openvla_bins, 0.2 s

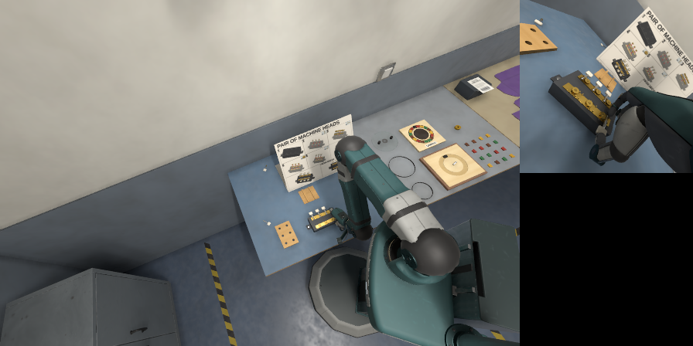R 375 236 1158, 15 45 88, -38 -79 47, 24, tips 17 20 107, 17 73 108, 6 45 63. Base. Camera 1205, -13 -48 -87

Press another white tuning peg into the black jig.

128 130 131 128 128 128 24 128 122 131 127 134 131 128 128 128 128 128 128
